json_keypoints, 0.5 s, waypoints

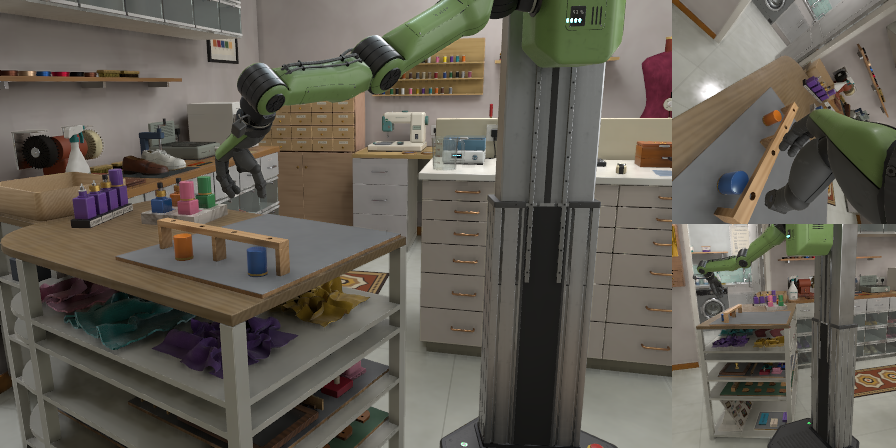R 321 -676 1065, -29 19 -94, -48 -88 -3, 56, tips 15 11 124, 23 83 126, 6 83 126, -10 40 66. Base. Camera 1392 -401 1260, -97 -9 -24, -9 100 -2
{"arm": {"points": [355.0, -698.4, 1177.9, 338.9, -642.3, 1066.3, 302.2, -709.3, 1064.1], "thumb": [14.9, 11.4, 124.4], "index": [23.3, 82.8, 125.8], "middle": [6.0, 82.8, 125.6], "ring": [-9.9, 40.3, 65.5]}, "base": [0.0, 0.0, 0.000]}

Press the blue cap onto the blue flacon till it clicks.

{"arm": {"points": [356.2, -699.4, 1088.5, 339.7, -643.4, 977.0, 303.1, -710.0, 974.9], "thumb": [14.9, 11.3, 124.4], "middle": [5.9, 82.5, 125.8], "ring": [-10.0, 40.7, 65.0]}, "base": [-0.1, 0.0, 0.000]}
